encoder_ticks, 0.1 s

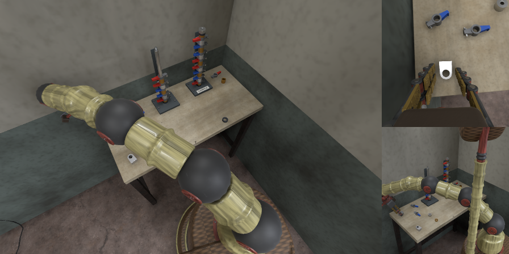R joints -44 47 24 44 -21 79 127, 619 439 748, 9 -41 -91, -97 -24 1, 46. Torso joints 25. Base. Camera 44 181 1501, 51 -14 -85, -25 -97 1
1542,2584,2321,2546,1805,2948,3493,46,25,0,0,2048

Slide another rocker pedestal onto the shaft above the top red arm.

1542,2583,2321,2546,1805,2946,3493,17,25,0,0,2048
